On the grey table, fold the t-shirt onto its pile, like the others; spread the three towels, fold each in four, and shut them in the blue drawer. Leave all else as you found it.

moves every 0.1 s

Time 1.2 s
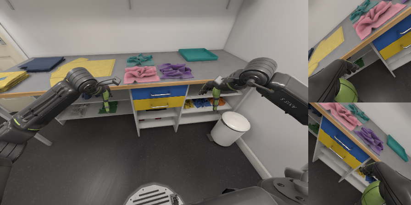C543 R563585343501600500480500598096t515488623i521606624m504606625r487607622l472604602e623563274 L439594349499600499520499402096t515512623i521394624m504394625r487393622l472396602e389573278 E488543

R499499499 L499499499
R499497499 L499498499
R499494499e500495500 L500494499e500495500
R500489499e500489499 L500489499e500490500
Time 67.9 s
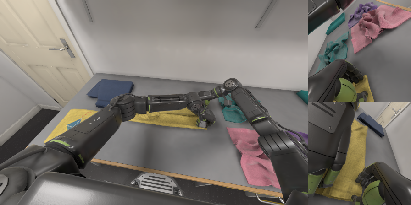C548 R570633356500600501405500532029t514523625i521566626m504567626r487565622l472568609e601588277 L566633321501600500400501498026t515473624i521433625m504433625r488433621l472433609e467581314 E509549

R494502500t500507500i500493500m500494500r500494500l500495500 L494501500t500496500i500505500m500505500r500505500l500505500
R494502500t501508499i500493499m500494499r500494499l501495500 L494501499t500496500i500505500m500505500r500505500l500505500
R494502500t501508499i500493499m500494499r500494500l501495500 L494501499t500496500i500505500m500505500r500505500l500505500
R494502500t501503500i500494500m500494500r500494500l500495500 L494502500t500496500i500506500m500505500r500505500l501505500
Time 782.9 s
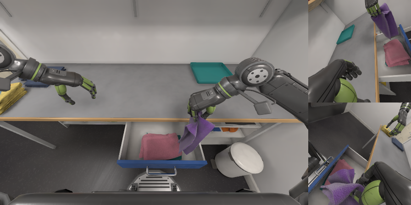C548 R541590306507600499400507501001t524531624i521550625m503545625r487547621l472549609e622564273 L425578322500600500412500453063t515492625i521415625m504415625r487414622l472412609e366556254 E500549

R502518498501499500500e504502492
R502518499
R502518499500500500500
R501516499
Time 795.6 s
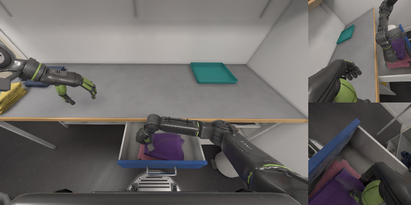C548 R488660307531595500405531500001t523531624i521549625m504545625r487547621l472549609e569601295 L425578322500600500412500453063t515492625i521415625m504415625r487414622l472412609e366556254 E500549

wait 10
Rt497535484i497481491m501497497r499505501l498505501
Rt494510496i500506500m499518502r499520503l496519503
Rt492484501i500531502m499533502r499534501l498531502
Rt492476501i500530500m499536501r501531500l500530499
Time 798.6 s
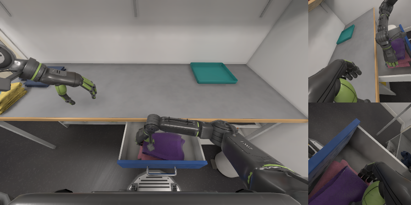C548 R488660306531595500405531500063t515508624i521586625m504585625r487586621l472588609e569601295 L425578322500600500412500453063t515492625i521415625m504415625r487414622l472412609e366556254 E500549

R500498499500500502500
R499498500500500503500
R498498500500500503500
R497498499500500503500
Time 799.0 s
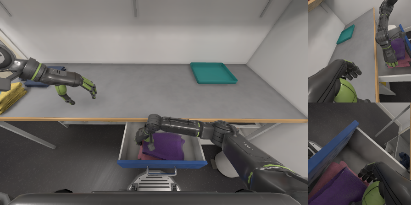C548 R487659307528596500404528500063t515508624i521586625m504585625r487586621l472588609e570602295 L425578322500600500412500453063t515492625i521415625m504415625r487414622l472412609e366556254 E500549

R496499499500500503500
R496499499501500503500
R495499499501500503500
R495499499500500503500
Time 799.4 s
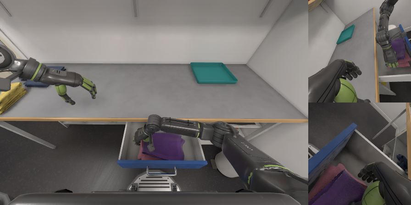C548 R484659307524597500403524501063t515508624i521586625m504585625r487586621l472588609e570603294 L425578322500600500412500453063t515492625i521415625m504415625r487414622l472412609e366556254 E500549

R494499499500500503500
R494499499500500504500
R495500500500500504500
R497500500500500503500
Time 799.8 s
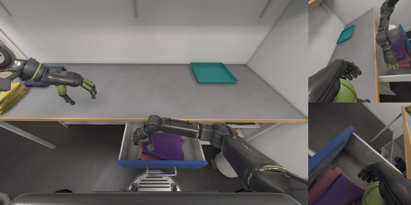C548 R481660307518598500402518501063t515508624i520586625m504585625r487586621l472588609e570604293 L425578322500600500412500453063t515492625i521415625m504415625r487414622l472412609e366556254 E500549

R499494499500500502500e502497503
R501487499500500502500
R502480500500500502500 L501498499
R502474499500500502500
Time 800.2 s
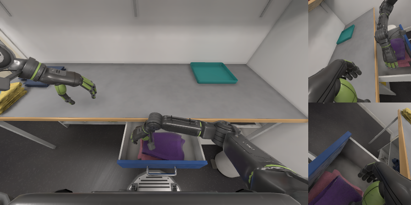C548 R481653307516599500401516500063t515508624i520586625m504585625r487586621l472588609e571602294 L425578322500600500412500453063t515492625i521415625m504415625r487414622l472412609e366556254 E500549

R503471499500500502500
R504472499500500503500
R508473499500500503500
R513474499500500503500
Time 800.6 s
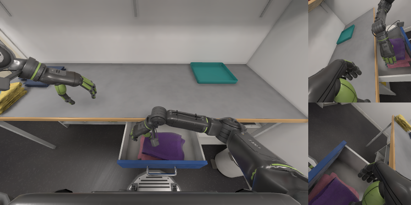C548 R484641307511599500401511501063t515508624i521586625m504585625r487586621l472588609e575598296 L425578322501600500412500453063t515492625i521415625m504415625r487414622l472412609e367556254 E500549

R518474500500500504500
R522474500500500504500
R525474500500500503500
R527475499500500503500
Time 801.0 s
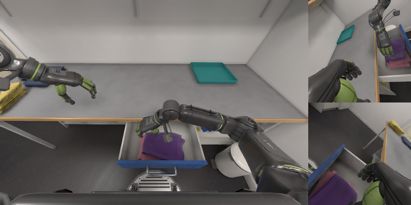C548 R493630307506600500400506501063t515508624i520586625m504585625r487586621l472588609e585593295 L425578322500600500412500453063t515492625i521415625m504415625r487414622l472412609e366556254 E500549

R528476499500500503500
R528477500500500503500
R528477500500500503500
R527478500
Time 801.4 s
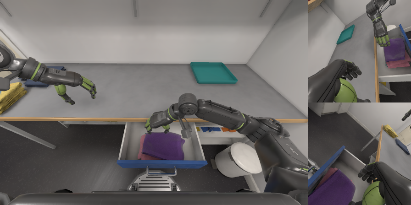C548 R505620307501600501400501501063t515508624i520586625m504585625r487586621l472588609e598588290 L425578322500600500412500453063t515492625i521415625m504415625r487414622l472412609e366556254 E500549

R519485499500500501500
R508494499
hold
hold
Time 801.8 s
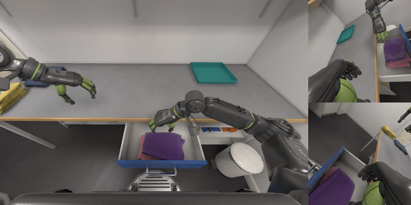C548 R508618307500600501400500501063t515508624i520586625m504585625r487586621l472588609e602585288 L425578322500600500412500453063t515492625i521415625m504415625r487414622l472412609e366556254 E500549

hold
B497503500
B492511500
B484522499
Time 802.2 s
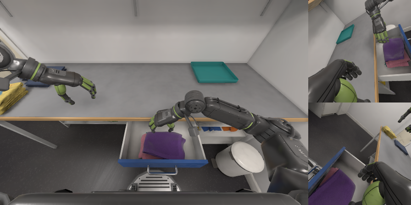C549 R507618306500600500400500501063t515508624i520586625m504585625r487586621l472588609e601585288 L424578322500600499412500453063t515492625i521415625m504415625r487414622l472412609e365556253 E500549

R497498497500500500500 B477531499
B471539500
B467545500
B464549499
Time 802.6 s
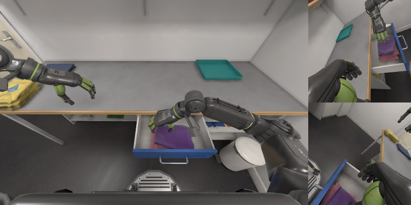C548 R508617307500600500400500501063t515508624i520586625m504585625r487586621l472588609e604585290 L425578322500600500412500453063t515492625i521415625m504415625r487414622l472412609e369556255 E500549

B463550499
B464549499
B465547499
B469542499
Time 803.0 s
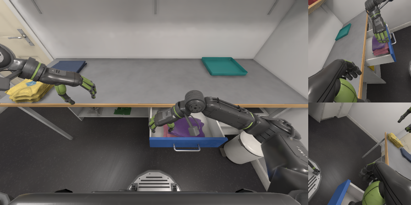C548 R508618307500600500400500501063t515508624i520586625m504585625r487586621l472588609e605585290 L425578323501600500412500453063t515492625i521415625m504415625r487414622l472412609e369556256 E500549

B473536499
B480528500
B487518500
B494508500
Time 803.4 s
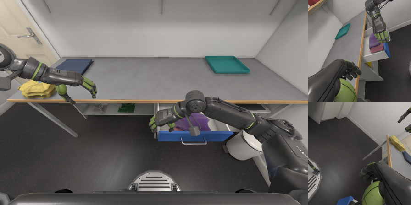C548 R509617307500600501400500501063t515508624i520586625m504585625r487586621l472588609e604585289 L426578323501600500412501453063t515492625i521415625m504415625r487414622l472412609e368556256 E500549

hold
hold
hold
hold
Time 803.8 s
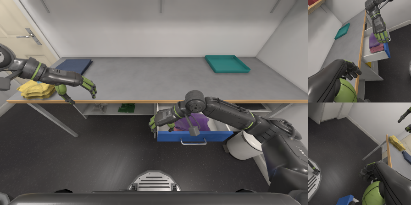C549 R508618307500600500400500501063t515508624i520586625m504585625r487586621l472588609e602585287 L425578322500600500412500453063t515492625i521415625m504415625r487414622l472412609e366556254 E500549

hold
hold
hold
hold
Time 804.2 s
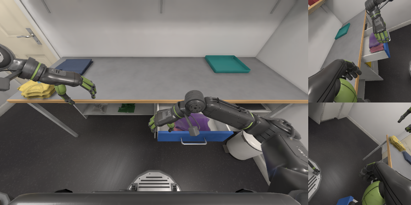C548 R508618307500600500400500501063t515508624i520586625m504585625r487586621l472588609e602585288 L425578322500600500412500453063t515492625i521415625m504415625r487414622l472412609e366556254 E500549

R508500501500504501500t500505500i501491500m500495500r500495500l500491500
R514501502500509501500i501490500
R517502502501511501500t500505500i500495500m500495500r500495500l500497499
R517502502501511501500t500504500i500497500m500495500r500495500l500498499
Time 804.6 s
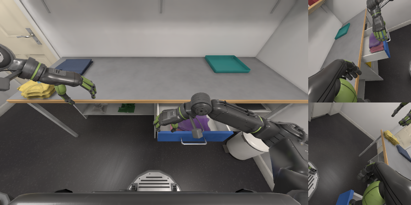C548 R513618308499600501401499514051t515513624i521578625m504580625r487581621l473581609e607585284 L425578322500600500412500453063t515492625i521415625m504415625r487414622l472412609e366556254 E500549

R518503502500511501500t500504500r500495500l500499500
R518503502500512501500t500499500i500499500m501500500
R519504502501513501500t500508499i500495499m500498499
R519503502501513501500t500502500i500499500m500499500
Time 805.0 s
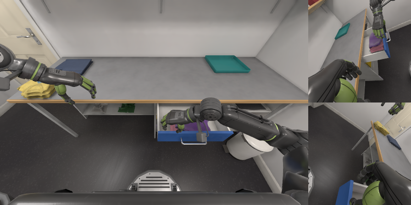C548 R521620309498600502405497532043t515518624i521575625m504577625r487577621l473579609e614583275 L425578322500600500412500453063t515492625i521415625m504415625r487414622l472412609e366556254 E500549

R520504501500514501500t500509499i500496499m500497499
R521505501501514501500t500499500i500502500m500499500
R521505501501515502500
R521505501501516502500
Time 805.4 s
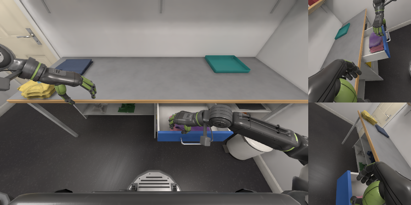C548 R530623310496600503415495553042t515519624i521575625m504576625r487577621l473579609e620581266 L425578322500600500412500453063t515492625i521415625m504415625r487414622l472412609e366556254 E500549

R521505501501516501500
R522506501500516501500
R522507501501517501500 L500499499
R522507500502517501500
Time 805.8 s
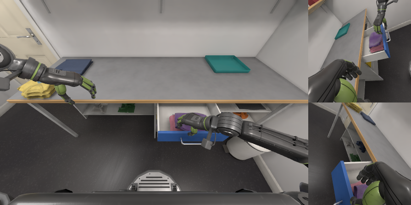C548 R539626311495600506431492572043t515518624i521576625m504576625r487577621l473579609e625577256 L425578322500600500412500453063t515492625i521415625m504415625r487414622l472412609e366556254 E500549

R523507499502517501500
R524508498502517501500
R524508497503518501500
R524508496503518502500
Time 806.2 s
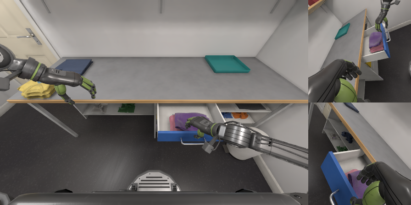C548 R549629310495599511453488588043t515518624i521576625m504576625r487577621l473579609e629572248 L425578322500600500412500453063t515492625i521415625m504415625r487414622l472412609e366556254 E500549

R523509495502518502500
R522510495502519501500
R519511494503519501500
R516512493504518501500
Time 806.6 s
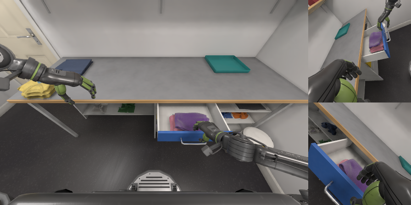C548 R558634308497599516480484597043t515518624i521576625m504576625r487577621l473579609e630568242 L425578322500600500412500453063t515492625i521415625m504415625r487414622l472412609e366556254 E500549

R512514491506515501500
R509516489511512501500
R508518486515508501500
R506520484517505501500
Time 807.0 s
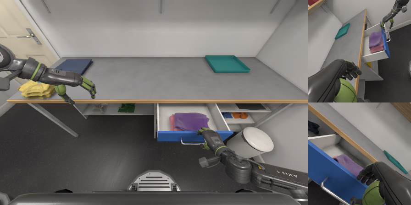C548 R563641304499594533495466594043t515518624i521576625m504576625r487577621l473579609e629572238 L425578322500600500412500453063t515492625i521415625m504415625r487414622l472412609e366556254 E500549

R505521484519504500500e494521487
R503521486519503500500
R501519490519502500500
R499518493518502500500
